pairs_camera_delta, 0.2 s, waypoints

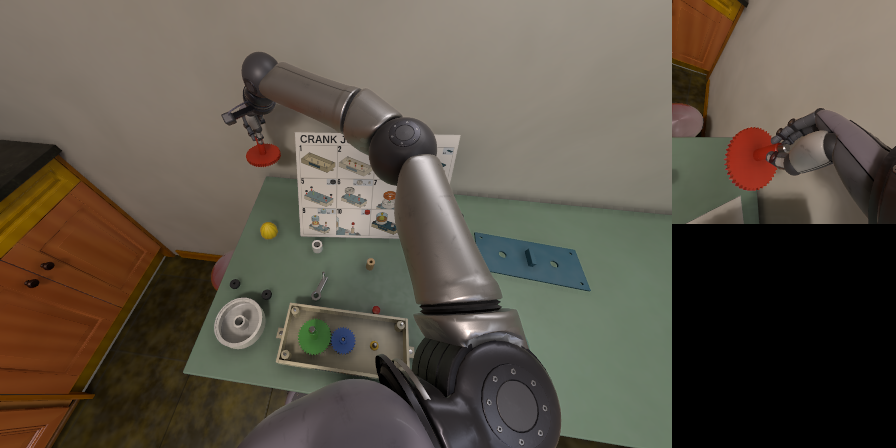R -200 -221 613, 0 57 82, -61 -65 46, 9, tips 13 27 104, 20 47 105, 5 50 105, -9 36 46. Base. Head -22 55. Camera 634, 0 -57 -82

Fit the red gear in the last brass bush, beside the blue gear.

position x=-1 y=+0 z=+1 grip=-9 thumb thumb_x=+0 thumb_y=+13 thumb_z=-4 index index_x=-1 index_y=-5 index_z=-2 middle middle_x=+0 middle_y=-8 middle_z=-4 ring ring_x=+0 ring_y=+0 ring_z=+0 | base forward=-5 left=-1 turn_left=+0.1 | head pan=+0.1 tilt=-0.1
